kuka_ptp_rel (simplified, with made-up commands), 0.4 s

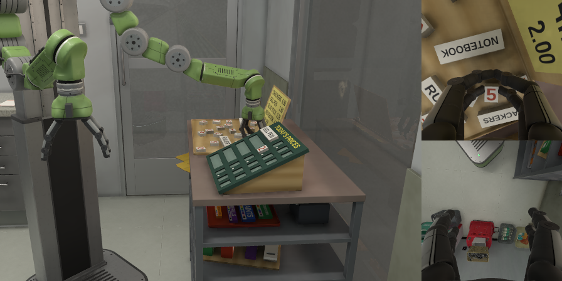R joints 4 -15 74 55 118 151 60, 494 -228 212, 0 0 -100, 61 80 0, 126, tips 18 -74 147, 18 74 147, -18 74 147, -18 -74 147. L joints 48 20 36 24 144 89 -53, 407 623 34, -7 18 -98, 94 33 0, 0, tips 18 7 141, 18 -3 139, -18 -18 145, -18 18 145. Torso joints 847. Base. Camera 1389 -689 565, -65 69 -32, 73 69 1

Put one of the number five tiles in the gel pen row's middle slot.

R: PTP_REL {A1 -0.04, A2 0.05, A3 -0.02, A4 -0.03, A5 -0.02, A6 0.01, A7 0.03}
L: PTP_REL {A1 0.00, A2 -2.33, A3 4.58, A4 1.13, A5 -1.63, A6 4.34, A7 -2.38}
L: GRIP(24.8)
L: SET_thumb({thumb_x 0.0, thumb_y 27.4, thumb_z 13.6})
L: SET_index({index_x 0.0, index_y -38.1, index_z 22.1})
L: SET_middle({middle_x 0.0, middle_y -37.5, middle_z 21.5})
L: SET_ring({ring_x 0.0, ring_y 37.0, ring_z 22.4})
